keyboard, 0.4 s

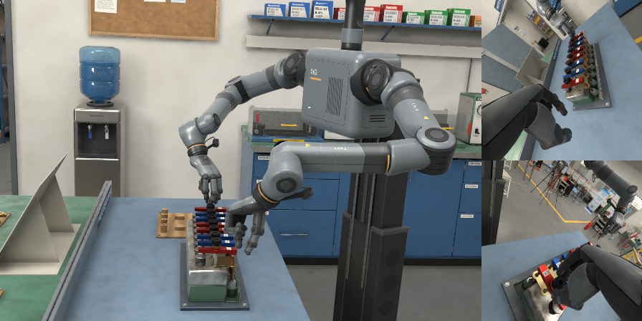R -70 536 1740, 0 100 0, 53 0 -85, 25, tips 17 26 123, 25 68 124, 6 67 125, -13 40 67. L 31 502 1263, -13 98 -11, 66 0 -75, 13, tips 16 -26 123, 25 -67 125, 6 -43 74, -13 -40 67. Base. Camera 719, 1 23 97, 100 -5 0

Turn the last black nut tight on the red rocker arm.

R> e3 x8 thumb 0 3 0 index 0 -2 0 middle 0 -2 0
